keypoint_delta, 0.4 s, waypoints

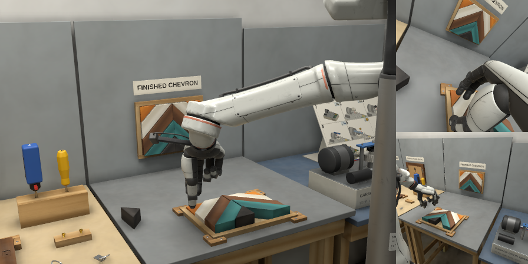R -25 444 1082, -6 99 9, 3 -9 100, 50, tips 22 31 176, 34 102 178, 9 102 178, -14 57 94, -31 55 85. Base. Camera 533, -1 24 97, 100 3 0

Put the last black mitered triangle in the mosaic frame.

R460500511537500498464499491t500500500m500500500r500500500l501500500
